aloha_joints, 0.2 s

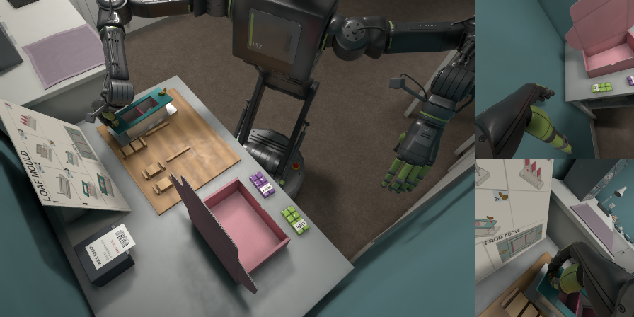R joints 93 54 -107 95 65 -103 139, 478 -399 109, 1 -1 -100, -12 -99 0, 12, tips 5 33 124, 24 58 125, 8 63 127, -10 42 60, -21 41 54. L joints 59 112 -45 123 97 -62 18, 346 441 289, 0 0 -100, -100 0 0, 96, tips 15 12 123, 21 -106 124, 4 -106 125, -13 -107 122, -28 -104 102. Torso joints 417. Base. Camera 877 254 942, -48 -22 -85, -45 89 3
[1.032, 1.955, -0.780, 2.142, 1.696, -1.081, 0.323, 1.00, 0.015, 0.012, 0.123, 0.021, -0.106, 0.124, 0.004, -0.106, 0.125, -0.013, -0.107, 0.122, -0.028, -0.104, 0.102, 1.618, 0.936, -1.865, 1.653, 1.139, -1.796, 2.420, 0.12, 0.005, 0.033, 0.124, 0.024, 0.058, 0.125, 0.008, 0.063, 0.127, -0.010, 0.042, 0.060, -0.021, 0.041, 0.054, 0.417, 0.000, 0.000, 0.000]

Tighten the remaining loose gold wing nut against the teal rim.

[1.036, 1.962, -0.784, 2.146, 1.701, -1.078, 0.320, 1.00, 0.015, 0.012, 0.123, 0.021, -0.106, 0.124, 0.004, -0.106, 0.125, -0.013, -0.107, 0.122, -0.028, -0.104, 0.102, 1.592, 0.909, -1.831, 1.590, 1.196, -1.854, 2.510, 0.00, 0.016, 0.038, 0.124, 0.024, 0.058, 0.125, 0.007, 0.057, 0.125, -0.010, 0.041, 0.062, -0.021, 0.040, 0.056, 0.417, 0.000, 0.000, 0.000]
